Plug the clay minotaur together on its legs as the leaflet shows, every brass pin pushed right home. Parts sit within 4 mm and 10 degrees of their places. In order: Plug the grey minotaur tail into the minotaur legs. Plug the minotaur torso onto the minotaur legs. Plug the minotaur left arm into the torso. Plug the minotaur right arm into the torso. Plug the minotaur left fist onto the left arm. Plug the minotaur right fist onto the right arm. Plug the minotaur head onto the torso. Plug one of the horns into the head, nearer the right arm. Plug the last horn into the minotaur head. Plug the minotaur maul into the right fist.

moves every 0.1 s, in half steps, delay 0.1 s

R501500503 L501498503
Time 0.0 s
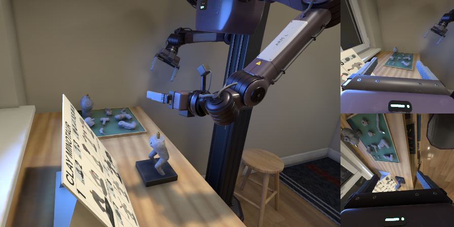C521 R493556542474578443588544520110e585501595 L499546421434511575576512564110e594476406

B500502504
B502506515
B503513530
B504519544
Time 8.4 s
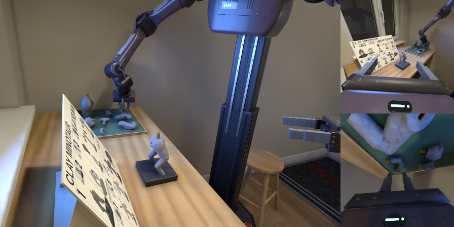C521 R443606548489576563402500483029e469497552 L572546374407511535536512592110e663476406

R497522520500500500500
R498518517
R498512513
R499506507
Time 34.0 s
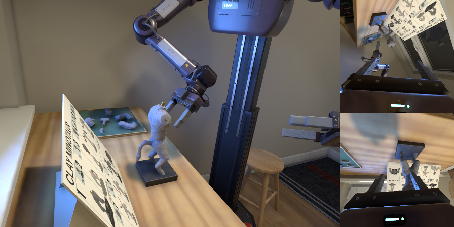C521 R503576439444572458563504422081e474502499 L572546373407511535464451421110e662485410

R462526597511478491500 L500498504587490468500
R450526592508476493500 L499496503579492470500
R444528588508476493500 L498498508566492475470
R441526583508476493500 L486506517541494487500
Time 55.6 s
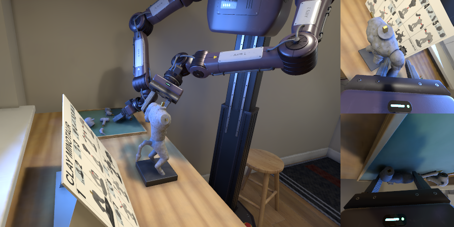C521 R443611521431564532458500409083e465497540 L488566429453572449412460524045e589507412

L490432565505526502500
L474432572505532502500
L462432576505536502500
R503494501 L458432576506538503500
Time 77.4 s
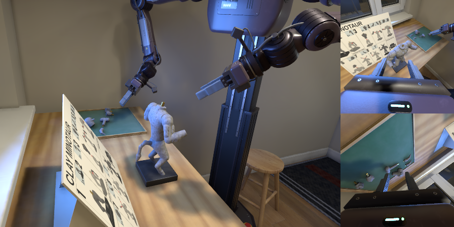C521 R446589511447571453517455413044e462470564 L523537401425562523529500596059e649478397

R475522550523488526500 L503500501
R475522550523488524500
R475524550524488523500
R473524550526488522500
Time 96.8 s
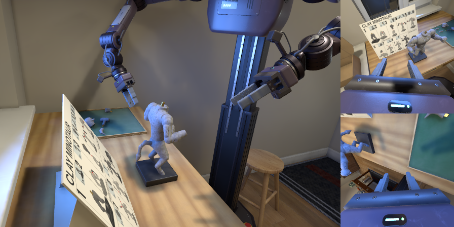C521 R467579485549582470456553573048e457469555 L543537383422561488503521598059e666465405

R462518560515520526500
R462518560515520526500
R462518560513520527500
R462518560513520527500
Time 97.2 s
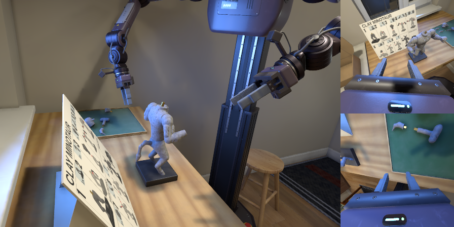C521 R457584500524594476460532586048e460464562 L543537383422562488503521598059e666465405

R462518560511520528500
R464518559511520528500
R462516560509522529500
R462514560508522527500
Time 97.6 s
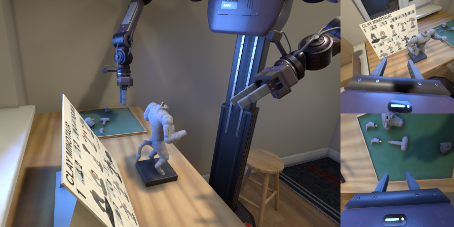C521 R448589513500598483469516594048e462460567 L543537383422562488503521598059e666465405

R462514563508520527500
R462514560508520530500
R462514560506520531500
R463516562503520530500
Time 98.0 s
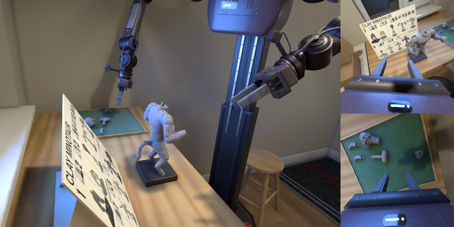C521 R439592526476597491482505598048e463459570 L543537383422562488503522598059e666465405

R461516558503520530500
R462518555504520528500
R466522546501514522500
R469524535500510516500e492528482
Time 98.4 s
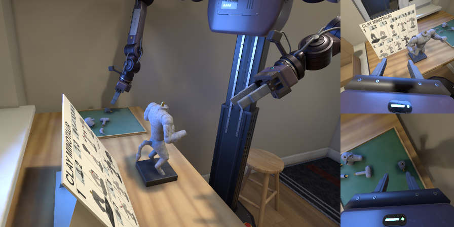C521 R431596538457590497495501600048e463461569 L543537383422562488503522598059e666465405

R477522520500506509500e491524480
R487518505
R497510504
hold
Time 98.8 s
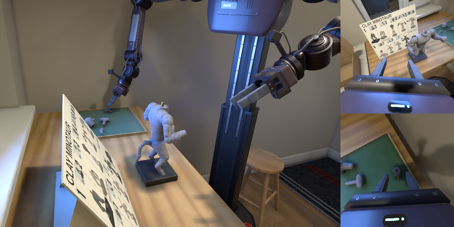C521 R425602543450587500500500600048e462466565 L543537383422562488503521598059e666465405

R503498501
hold
hold
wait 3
R502498499
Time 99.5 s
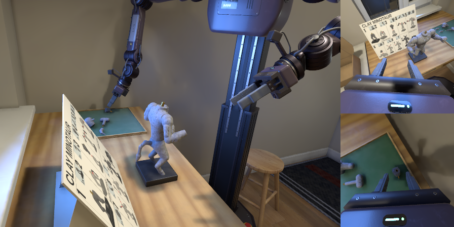C521 R425602543450587500500500600048e462467565 L543537383422562488503521598059e666465405

hold
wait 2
R496510497501500502500
R491522496
R489526497
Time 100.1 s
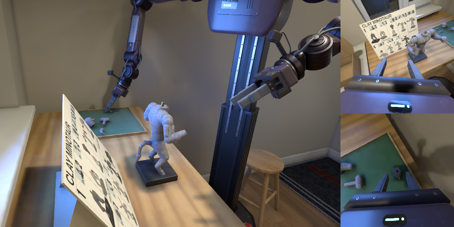C521 R424603542450587500500500600048e462468564 L543537383422562488503522598059e666465405

R487524501
R489520501
R494514501
R498506501
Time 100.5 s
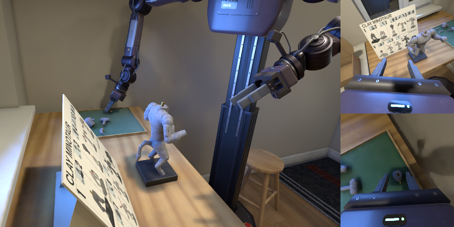C521 R422608542450587500500500600048e461473561 L543537383422562488503521598059e666465405

hold
R501498502
R501498502501500502460
R501498502501500502460
R503498501500500500460
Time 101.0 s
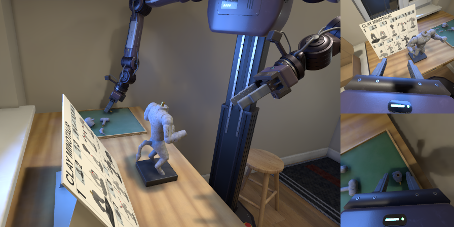C521 R421609542449586500500500600048e461474560 L543537383422562488503522598059e666465405

hold
R502498499500500500460
R502498499500500500468
hold
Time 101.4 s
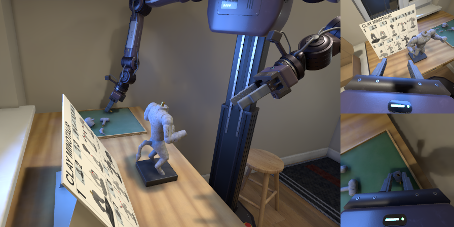C521 R421609542450586501500499600026e461474560 L543537383422562488503522598059e666465405

hold
R501498502
R501486502
R501472502
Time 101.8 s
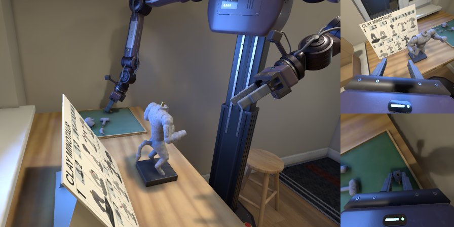C521 R421609541450586501500500600024e461474560 L543537383422562488503521598059e666465405

R503458501
R503452501
R501462502
R500478500
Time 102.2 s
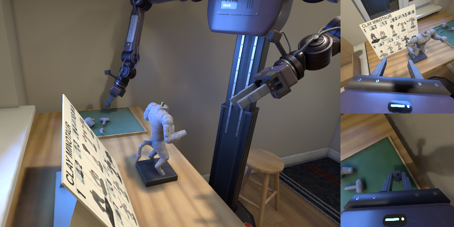C521 R421601542450586500500500600024e462467565 L543537383422562488503522598059e666465405

R502490499
hold
R501498502
hold
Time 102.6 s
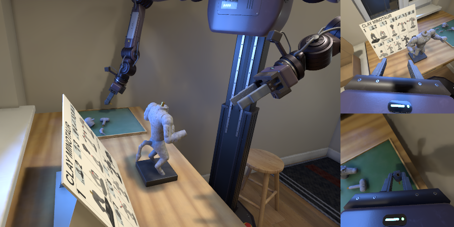C521 R421598541450586500500500600024e462465566 L543537383422562488503521598059e666465405

hold
hold
R515496490501494497500
R529492475499486494500
R546488459500478491500
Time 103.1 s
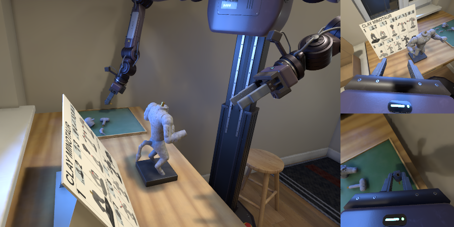C521 R422598541451587500498499600024e462464567 L543537383422562488503522598059e666465405

R561486445499470489500
R567484440498466488500
R570484441498466488500
R569486439499466489500
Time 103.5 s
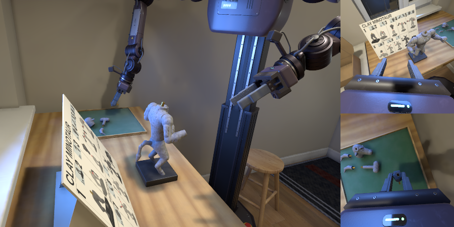C521 R432596531457590491480501598024e463461568 L543537383422562488503522598059e666465405

R567484440497464490500
R567482440495464491500
R565482441496464493500
R565482441496464493500
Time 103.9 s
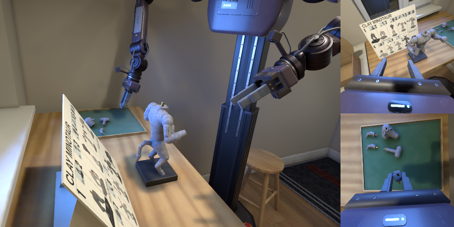C521 R447592517469593479455505589024e463460569 L543537383422562488503521598059e666465405

R565482439496464493500
R563482440497464495500
R559482445495464496500
R557480446494464497500
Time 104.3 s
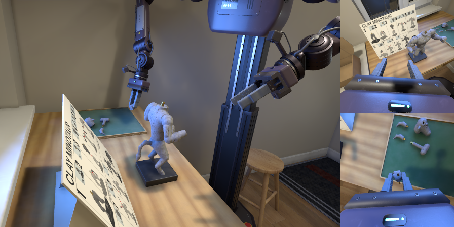C521 R463588502482593469430510570024e463461568 L543537383422562488503521598059e666465405

R558480447494464497500
R555480447494464497500e489510481
R554480445495464498500
R553478443495464498500
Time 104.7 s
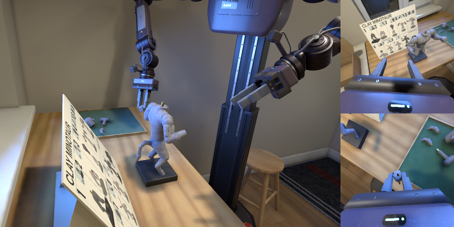C521 R476584490495592461413515547024e461463565 L543537383422561488503522598059e666465405

R553478448495464498500
R551476447493464499500
R551476447492464502500
R548478446492464502500
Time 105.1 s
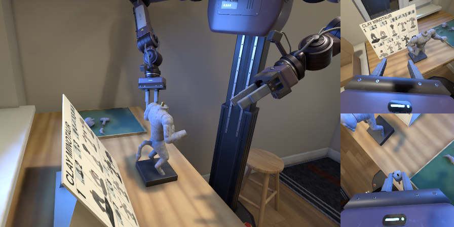C521 R486580479505590458404517524024e459467560 L543537383422562488502521598059e666465405

R547478449494464501500
R545478450492464502500
R542480452492464502500
R541480454492464502500e487512452
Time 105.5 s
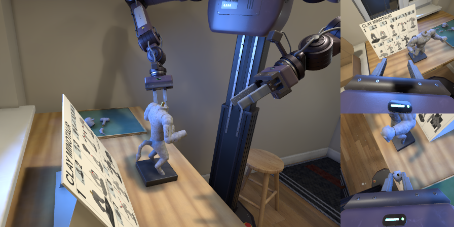C521 R498574465518588455402516492024e457471553 L543537383422562488502521598059e666465405

R540480453492464502500
R538480454490464503500
R538480454490464503500
R538480454490466503500
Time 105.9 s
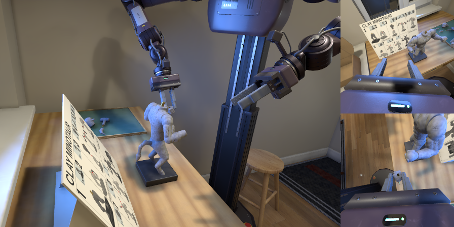C521 R505570455527586456407513467024e454474542 L543537383422562488502521598059e666465405

R537480452490466503500
R536480453491464505500
R533482452491464505500
R532482450491466505500e501500431
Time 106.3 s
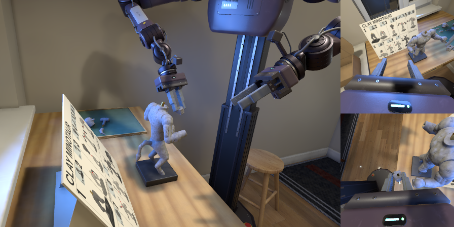C521 R515566443538583460421506439024e454477530 L543537383422562488502521598059e666465405

R531484453490466506500e503496432
R528486455489464504500
R523488460490464503500
R521488459490466506500
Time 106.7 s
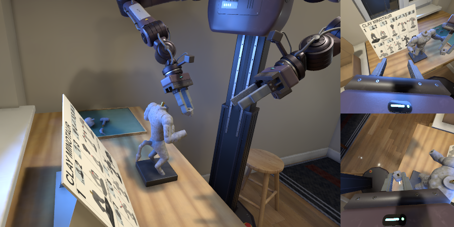C521 R521563432545582465441498419024e454477516 L543538383422561488502521598059e666464405

R520490457490466506500
R517492456490466506500
R515494457490464506500
R513496454490464506500
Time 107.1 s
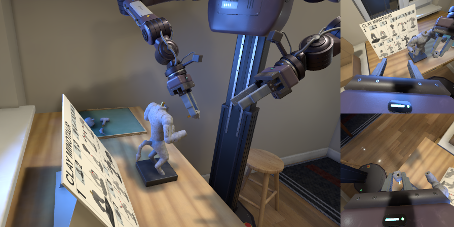C521 R526561421550582472465489407024e457476502 L543538383422561488502521598059e666464405

R511498453491466505500
R507498455491468505500
R502500458491470505500
R496502459493476504500
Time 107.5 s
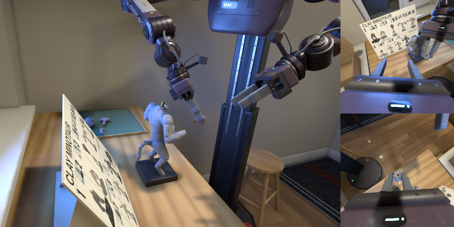C521 R528561410554582480492482402024e463473488 L544538383422561489502521598059e666464405

R488504466495484503500
R483506477497492502500
R482508492
R488504500
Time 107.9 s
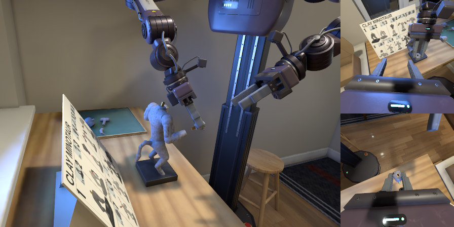C521 R526562402555582484505478403024e469472480 L544538383422561489502521598059e666464405

hold
hold
hold
hold
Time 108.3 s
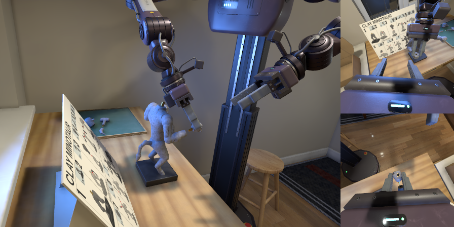C521 R525563402555582484505478403024e469472479 L543537383422561489503521598059e666464405

hold
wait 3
R498498505
R497498506
hold
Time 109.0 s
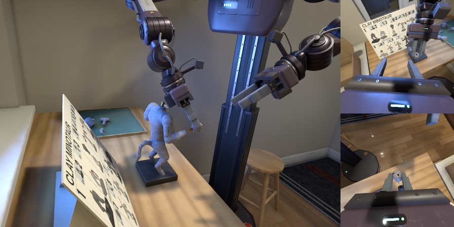C521 R525563402555582484505478403024e469472480 L544538383422561489502521598059e666464405

hold
hold
R496502500503498501500
R492504498505496504500
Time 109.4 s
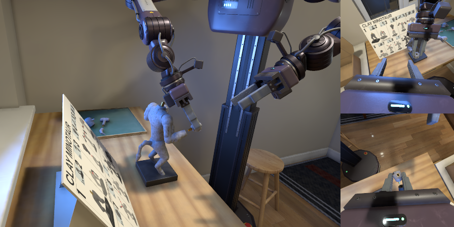C521 R524563402555582485506478403024e469472480 L543537383422561489503521598059e666464405

R491502496
R490502499
R489504501
R492502502
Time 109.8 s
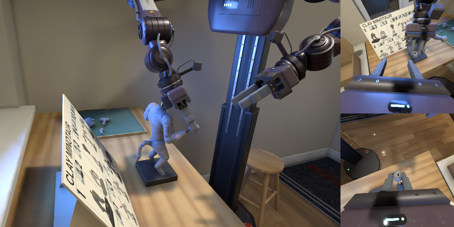C521 R522564401553584487507480402024e471471477 L544538383422561489502521598059e666464405

R495500503
hold
hold
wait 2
R492502502501502502500
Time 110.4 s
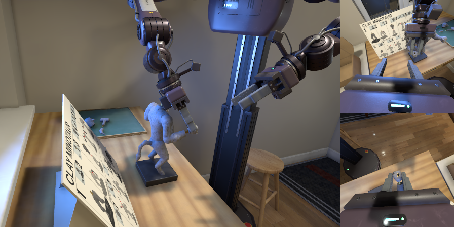C521 R522564400553583487508480402024e471471477 L544538383422561489502521598059e666464405

R487504498501504502500
R486506499
R491502500
R497500502
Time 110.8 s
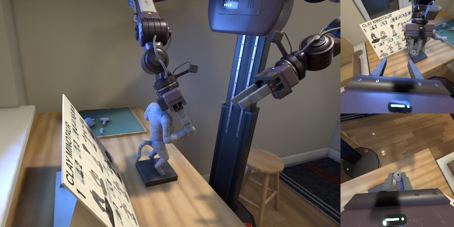C521 R520565399553584486506480402024e472472477 L544538383422561489502521598059e666465405

hold
hold
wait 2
R497498504
hold
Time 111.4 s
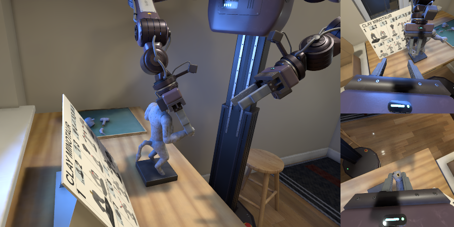C521 R519565399553584486506480402024e472472476 L544538383422561489503521598059e666464405

R497500504
hold
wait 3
R498500505500500500513 L499498503524480503500
L499498503551460506500
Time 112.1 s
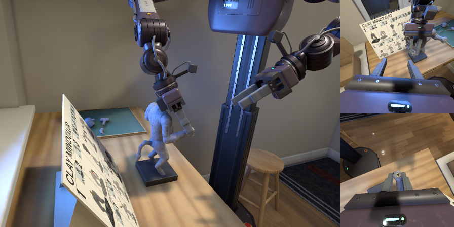C521 R519565399553584486506480402024e472472476 L544538383422561489502521598059e666464405

L500498504565448510500
L499498503573442512500
L499498503576440513500
L499498503577438510500
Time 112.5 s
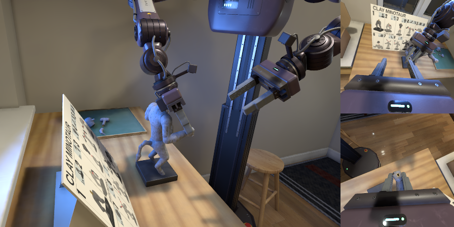C521 R519565399553584486506480402024e472472476 L544537383422562489466474590059e666465405

L500498504577438510500
L498498505578440512500
L499498503578440512500
L499498503578438512500
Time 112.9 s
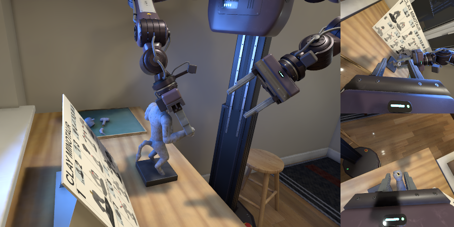C521 R519566399553584486506480402037e472472476 L544537383422562489439430537059e666465406

L500500504577438510500
R499494503 L500498504575440511500
R491484505 L499498503576440513500
R483470510498500501507e486476503 L499500503578438512500
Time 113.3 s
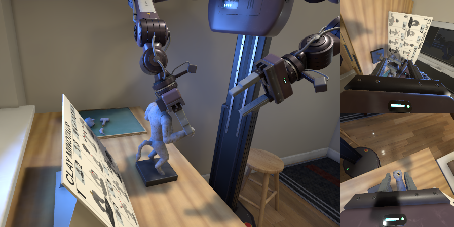C521 R519566399553584486506480402037e472472476 L543537383422562489443423471059e667466406

R468452520497500504500 L499498503577438510500
R454440532496500509540 L500498504575440511500
R447436548494498517540 L501498506569446510500
R442436560492498523539 L497496506558456509500
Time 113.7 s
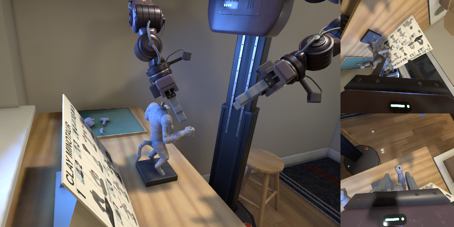C521 R513558402550585485506479402044e465464482 L543538383422562488478455413059e667466406

R439440568492498527500 L483494510535474506500
R437448572492498527500 L463490516517490502500
R433468576492498527500 L437484523513494502500e458548478
R428490581492496527500 L416480530514494501500e441560471
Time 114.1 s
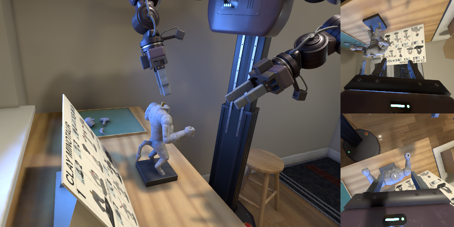C521 R498543417532592479513474404082e455453499 L539537385422562490505491401059e665470405

R427514584493496529500 L406480536514494501500e426564470
R428530581495498528500 L402480543517494502500
R434540578495498528500e492502564 L405484548519494501500
R437550576495498528500 L409488550519494501500
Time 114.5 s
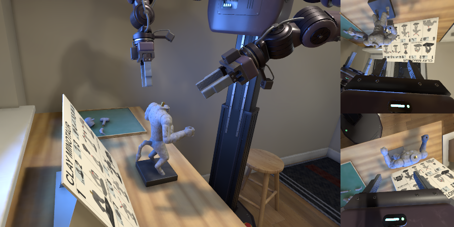C521 R484544432514596475520472406091e450450517 L522533391421561493510501400059e650483399

R439554571495498528500 L413492557521494500500
R440558570496498530500 L416500563522494499500
R440560570496496530500 L421508569522496499500
R440560570496496530500e509532561 L427516575525496500500e415534511
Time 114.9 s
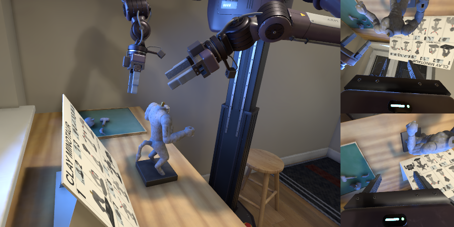C521 R468557450491595470528474408091e450454532 L499531404422562500515519403059e629495397

R442560569496498530500e512536562 L434522580527498499500
R444558568498500529500e515536556 L442526580528500496500
R444558568498498529500e517532548 L455526571526502497500
R443558566498498529500e515528540 L466522558521502497500
